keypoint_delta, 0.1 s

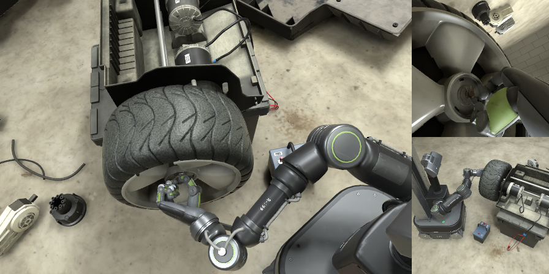R -140 694 273, -12 -14 98, -93 36 -7, 2, tips 19 36 99, 22 58 96, 7 50 65, -12 47 58, -26 45 54. Camera 1119, -9 88 47, 99 10 0

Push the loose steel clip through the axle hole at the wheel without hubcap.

R500499500495505500504502500t501505497i500498499m500500500l500500500
